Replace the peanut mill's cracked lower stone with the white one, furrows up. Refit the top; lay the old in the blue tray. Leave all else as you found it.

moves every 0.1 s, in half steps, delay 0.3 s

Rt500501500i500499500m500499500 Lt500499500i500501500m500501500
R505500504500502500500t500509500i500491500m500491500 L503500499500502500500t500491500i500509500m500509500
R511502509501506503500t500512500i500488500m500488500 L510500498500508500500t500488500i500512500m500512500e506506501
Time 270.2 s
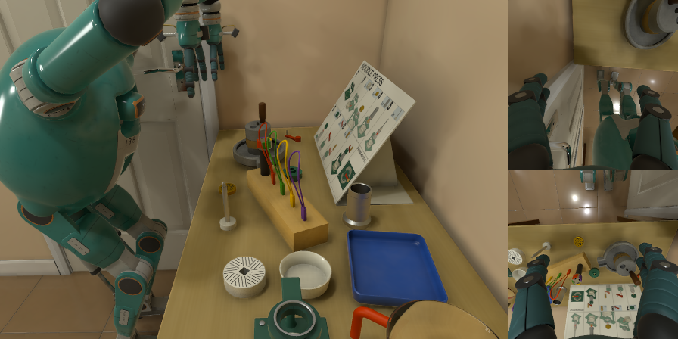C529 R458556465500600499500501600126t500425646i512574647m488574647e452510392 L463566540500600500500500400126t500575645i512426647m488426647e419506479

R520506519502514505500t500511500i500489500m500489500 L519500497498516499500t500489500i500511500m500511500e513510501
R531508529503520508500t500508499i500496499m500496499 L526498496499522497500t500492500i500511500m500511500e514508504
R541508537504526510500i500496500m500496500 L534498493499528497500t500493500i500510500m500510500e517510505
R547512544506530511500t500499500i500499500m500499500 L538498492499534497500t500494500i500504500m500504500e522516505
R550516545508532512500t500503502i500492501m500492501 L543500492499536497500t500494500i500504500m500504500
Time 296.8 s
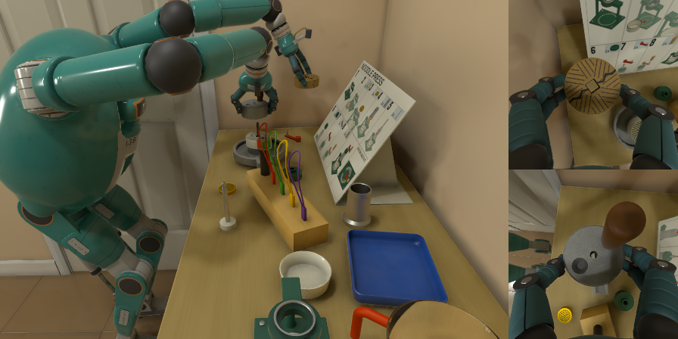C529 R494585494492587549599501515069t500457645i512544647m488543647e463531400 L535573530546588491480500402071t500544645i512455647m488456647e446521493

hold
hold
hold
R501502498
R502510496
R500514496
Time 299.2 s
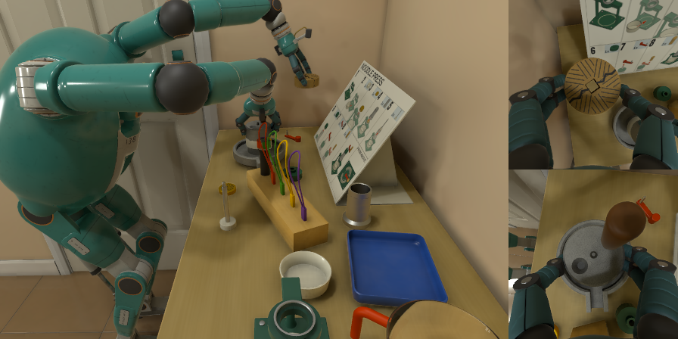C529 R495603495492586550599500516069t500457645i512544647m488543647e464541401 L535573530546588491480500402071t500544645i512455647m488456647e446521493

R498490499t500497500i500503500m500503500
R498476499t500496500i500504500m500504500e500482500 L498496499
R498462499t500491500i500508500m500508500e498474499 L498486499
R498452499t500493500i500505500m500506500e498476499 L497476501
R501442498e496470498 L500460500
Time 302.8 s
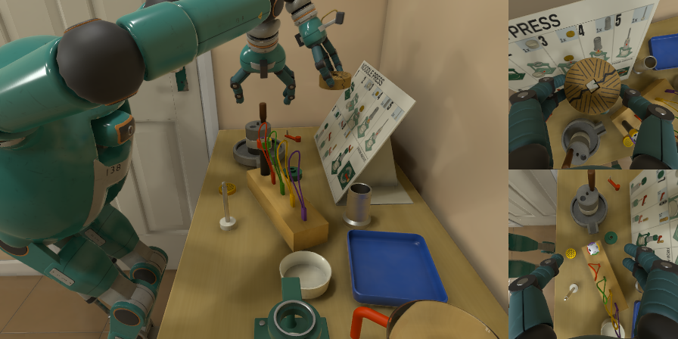C529 R500560436499586550600500502089t500446646i512553647m488552647e453520353 L545557465544588484465500406071t500544645i512455647m488456647e451514447

B507462479
B507463479
B507464480
B507466480
B506468481
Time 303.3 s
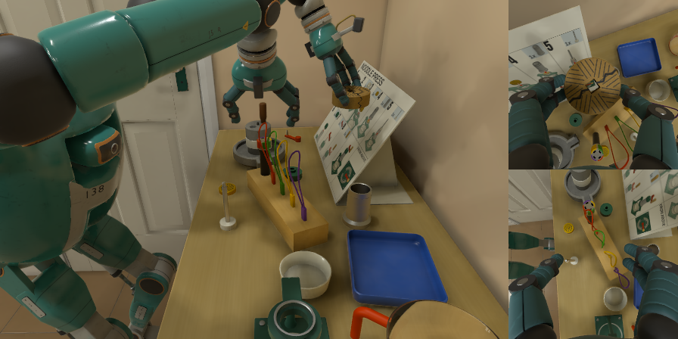C529 R499560404503586550600500493089t500446646i512553647m488552647e446520325 L546557429542588480458500409071t500544645i512455647m488456647e451514419

B506470483
B506472485
B505474486
B504477487
B504480489
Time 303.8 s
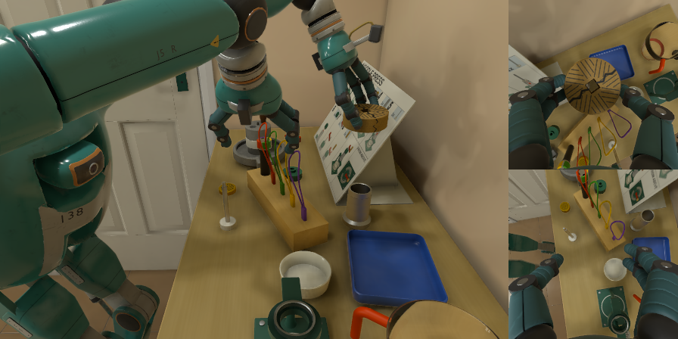C529 R497560377507586550599500486089t500446646i512553647m488552647e437520301 L545557398541588478452500413071t500544645i512455647m488456647e449514395

B503483491
B503487492
B502491494
B501494497
hold
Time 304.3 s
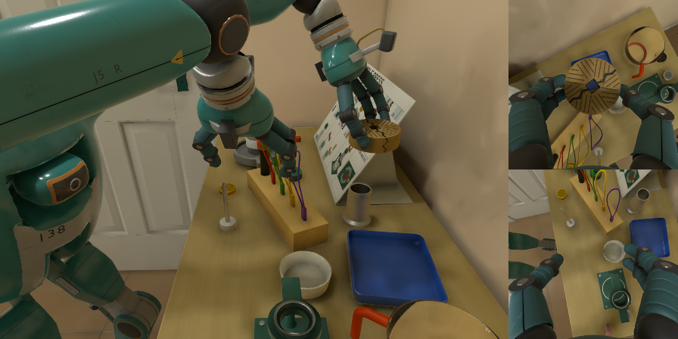C529 R494560360509586550598500482089t500446646i512553647m488553647e431520286 L543557380540588476448500415071t500544645i512455647m488456647e447514379

hold
hold
hold
hold
R498498488 L503508499500496500500
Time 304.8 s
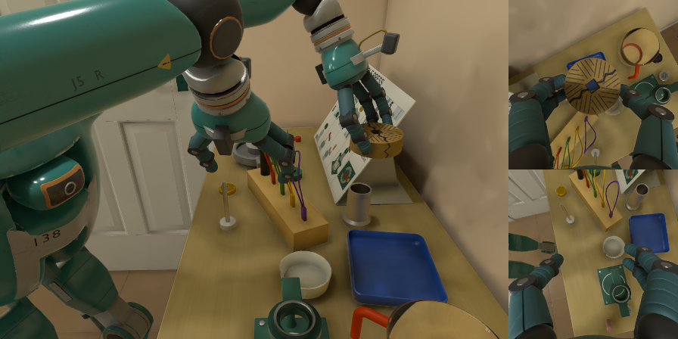C529 R493560357510586549598500481089t500446646i512553647m488552647e429520283 L543557376540588475447500415071t500544645i512455647m488456647e447514375

R500498474 L509520499500490500500
R500498454 L519538497500484500500
R499498441 L526554496501478498500
R500500435 L527568492501472498500
R501502437 L528576490498466499500e514550493
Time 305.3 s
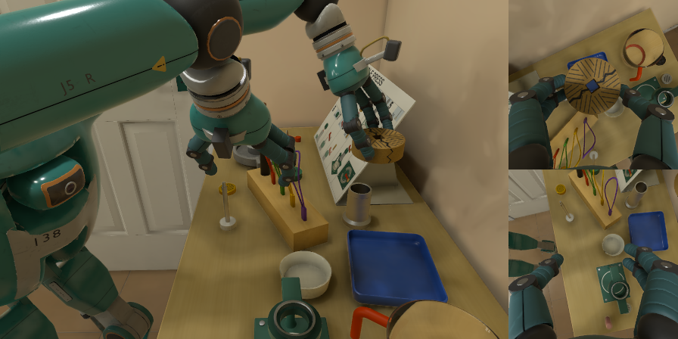C529 R493560353510586549598500481089t500446646i512553647m488552647e428520282 L544561376541588477452500412071t500544645i512455647m488456647e447516375

R500502450 L527584488498466499500e513550495
R499502467 L523586486501466498500e513554495
R500502485 L519588482501464498500e509560495
L517582481499466497500e513556499
L513576484499472497500e512550503
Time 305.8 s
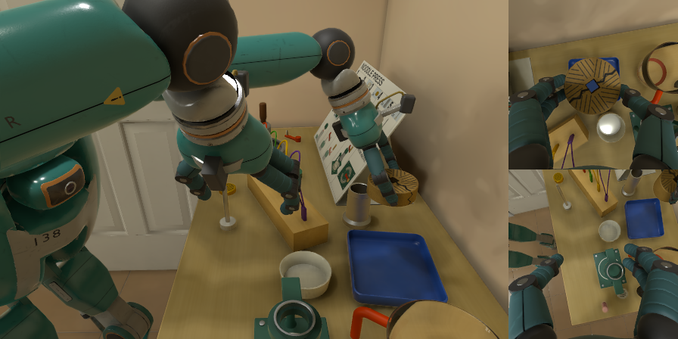C529 R493560338509586550598500481089t500446646i512553647m488553647e423523275 L552582374545589490478500402071t500544645i512455647m488456647e450528373

L510570487500476500500
L508546492500484500500
L503532497
L500514500
R498500499
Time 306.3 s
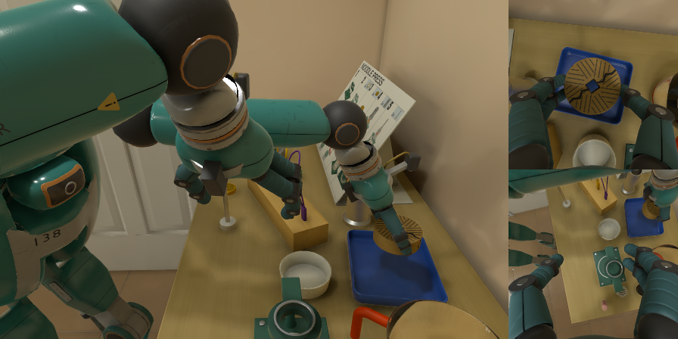C529 R493560337509586549598500481089t500446646i512553647m488553647e422523274 L556603370546589503506500400071t500544645i512455647m488456647e454543373

hold
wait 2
L498508499
L498520499
L500534500
L501542498
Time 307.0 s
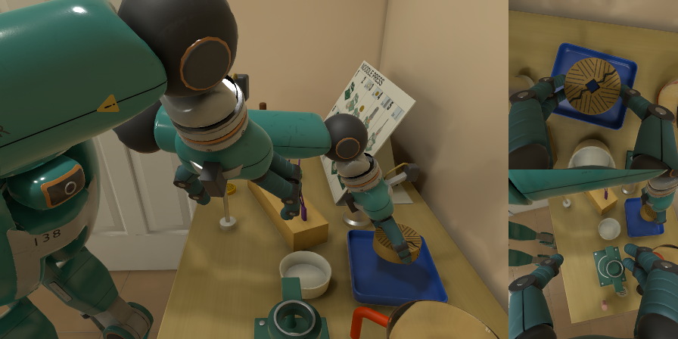C529 R493560337509586549598500481089t500446646i512553647m488553647e422523274 L556606370546588503507500400071t500544645i512455647m488456647e455546374

L500542500
L500532500
L500522500e501506503
L498516499
L498506499
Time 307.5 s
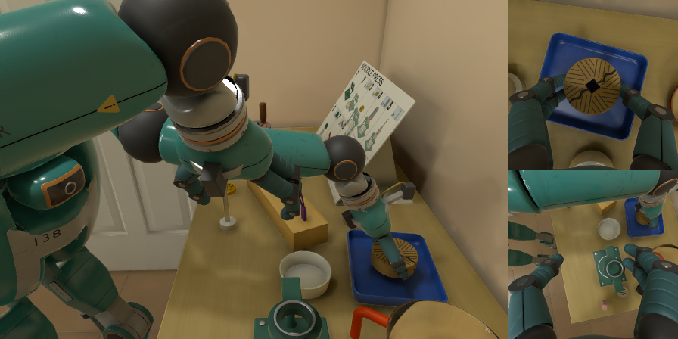C529 R493560337509586549598500481089t500446646i512553647m488553647e422523274 L556616370546589503507500400071t500544645i512455647m488456647e455552375

hold
L500498500
hold
L500500500t500477496i500520497m500518498
L500500500t500492500i500507500m500506500
L500502500t500501500i500499500m500499500
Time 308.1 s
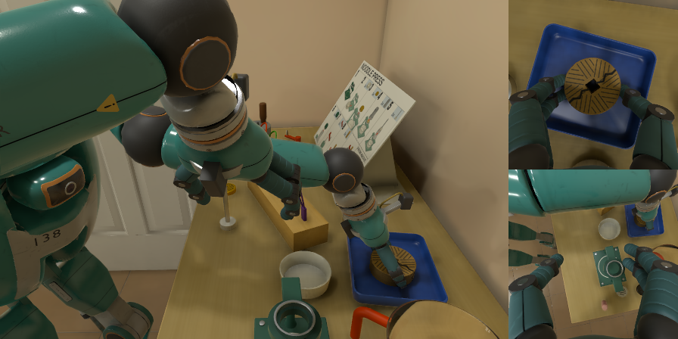C529 R493560337509586549598500481089t500446646i512553647m488553647e422523274 L556620370546588503507500400071t500544645i512455647m488456647e456553375

Lt500502500i500498500m500498500
L498500499t500503500i500497500m500497500
L496486500t500504500i500496500m500496500
L494470499t500509500i500491500m500491500
L489454500i500494500m500493500
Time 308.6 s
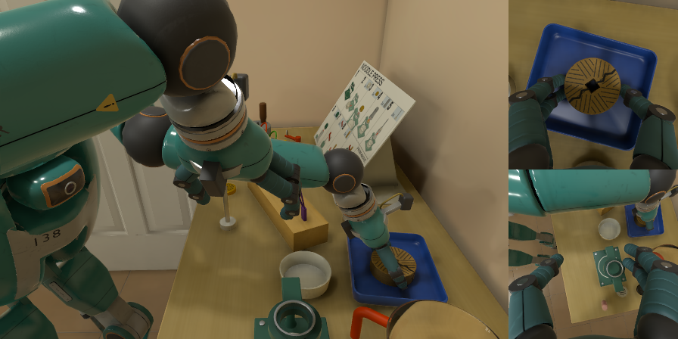C529 R493560337509586549598500481089t500446646i512553647m488553647e422523274 L556621370547588503507500400076t500546645i512452647m488454647e456554376

L487442499t500505500i500497500
L486434498e482462486
L485430500e479458487
L485430500e479462489
L487432499500498500500e486470492
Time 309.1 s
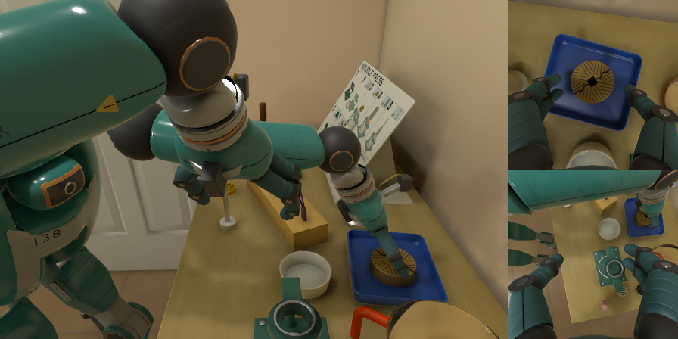C529 R493560337509586549598500481089t500446646i512553647m488553647e422523274 L554609370547588503507500400092t500555646i512445647m488446647e453549373

L489446500e487474495
L493464501
L496484498
hold
L500500500
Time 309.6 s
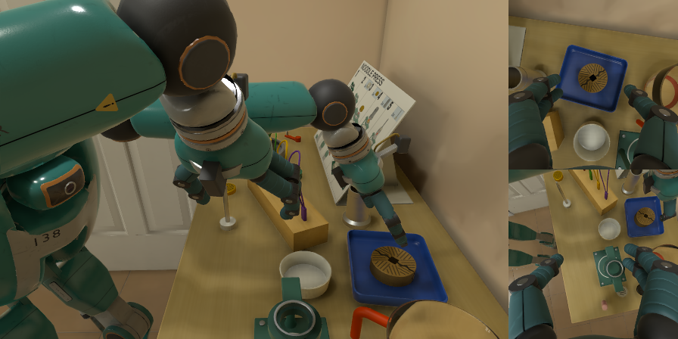C529 R493560337509586549598500481089t500446646i512553647m488553647e422523274 L550593370547588503507500400092t500555646i512445647m488446647e448540370

hold
hold
hold
hold
hold
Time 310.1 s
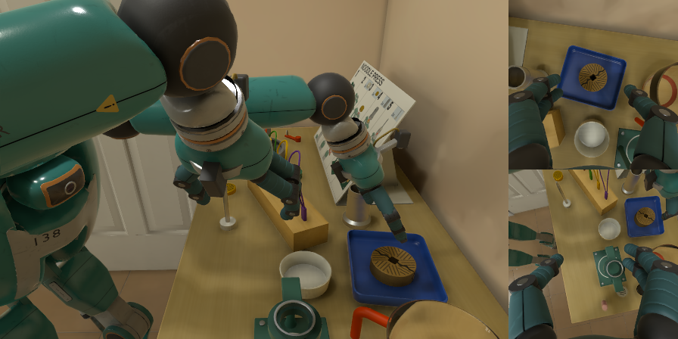C529 R493560337509586549598500481089t500446646i512553647m488553647e422523274 L550591369547588503507500400092t500555646i512445647m488446647e448538370

hold
hold
hold
hold
hold
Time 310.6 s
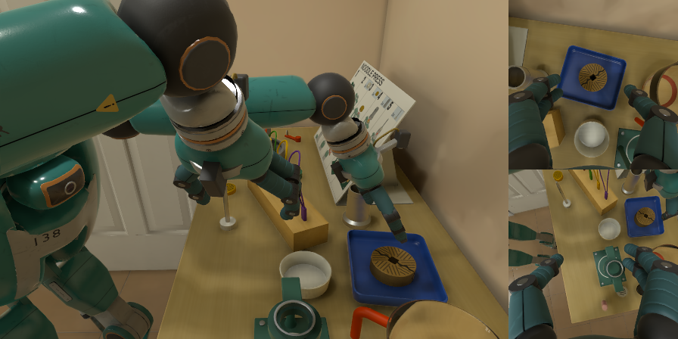C529 R493560337509586549598500481089t500446646i512553647m488553647e422523274 L550591369547588503507500400092t500555646i512445647m488446647e448538370

done
